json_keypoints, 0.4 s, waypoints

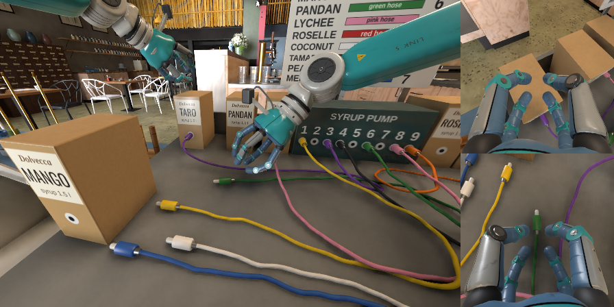R 476 -92 61, 4 65 -76, 68 -58 -46, 33, tips 0 -23 123, 23 0 123, 0 23 123, -23 0 123. L 705 27 228, 54 -62 -58, -27 -77 58, 27, tips 0 20 123, 20 0 123, 0 -20 123, -20 0 123. Base. Head -9 28. Camera 168 -14 244, 88 -14 -46, -15 -99 0
{"right": {"points": [471.7, -169.9, 152.4, 458.1, -76.9, 73.1, 493.9, -107.5, 48.9], "thumb": [0.0, -23.3, 123.0], "index": [23.2, 0.0, 122.7], "middle": [0.0, 23.1, 122.9], "ring": [-22.7, 0.0, 123.3]}, "left": {"points": [641.0, 101.4, 297.3, 699.2, 9.4, 241.5, 711.6, 45.5, 214.6], "thumb": [0.0, 19.7, 123.4], "index": [19.8, 0.0, 123.3], "middle": [0.0, -20.4, 123.4], "ring": [-20.2, 0.0, 123.2]}, "base": [0.0, 0.0, 0.000], "head": [-0.154, 0.481]}

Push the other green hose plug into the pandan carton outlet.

{"right": {"points": [471.8, -155.7, 145.2, 458.5, -63.4, 65.3, 494.1, -93.9, 41.4], "thumb": [0.0, -23.6, 123.0], "index": [23.3, 0.0, 122.6], "middle": [0.0, 22.8, 122.9], "ring": [-22.6, 0.0, 122.6]}, "left": {"points": [641.2, 101.9, 297.4, 699.3, 9.7, 241.8, 711.9, 46.1, 214.6], "thumb": [0.0, 19.5, 123.6], "index": [20.1, 0.0, 123.4], "middle": [0.0, -20.1, 123.3], "ring": [-20.5, 0.0, 123.0]}, "base": [0.0, 0.0, 0.001], "head": [-0.152, 0.481]}
